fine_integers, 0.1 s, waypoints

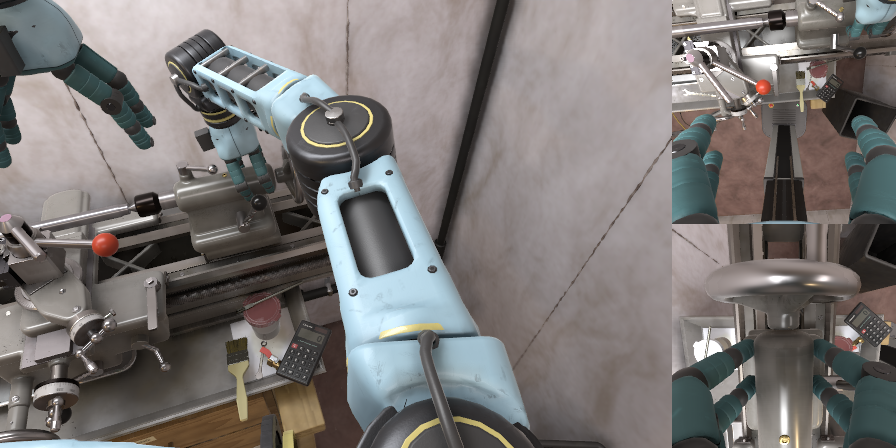R 626 -159 1106, 2 -18 -98, -99 -10 0, 44, tips 19 -30 130, 19 30 131, -19 30 131, -19 -30 131. L 456 -1 1350, 0 1 -100, 0 -100 -1, 112, tips 19 66 131, 19 -66 131, -19 -66 131, -19 66 131. Camera 48 -187 1623, 65 -12 -75, -20 -98 -1
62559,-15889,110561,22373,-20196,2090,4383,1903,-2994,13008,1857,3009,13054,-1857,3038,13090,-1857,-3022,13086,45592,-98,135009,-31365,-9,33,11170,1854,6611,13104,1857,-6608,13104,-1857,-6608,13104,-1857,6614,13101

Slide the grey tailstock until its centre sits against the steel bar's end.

62283,-15224,110561,22405,-20247,1986,3373,1803,-2994,13008,1857,3109,13054,-1857,3138,13090,-1857,-2923,13087,45535,288,135035,-31399,-4,14,11170,1854,6610,13104,1857,-6608,13104,-1857,-6608,13104,-1857,6614,13101
